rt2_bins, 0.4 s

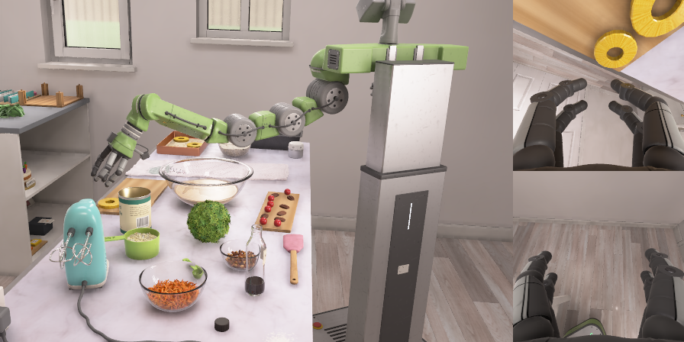R 479 -380 1151, 64 -30 -71, -42 -91 0, 126, tips 18 -74 147, 18 74 147, -18 74 147, -18 -74 147. L 99 960 1002, -2 58 -81, -100 -3 0, 32, tips 18 24 147, 18 -24 147, -18 -24 147, -18 24 147. Base. Camera -1472 1184 1519, 86 -40 -30, -42 -91 3

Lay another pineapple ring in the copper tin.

0 128 128 128 128 128 128 0 128 128 128 128 128 128 128 128 128 128 128 128 126 125 99 128 128 130 190 128 128 128 128 128 128 128 128 128 128 128 128 128 128 128
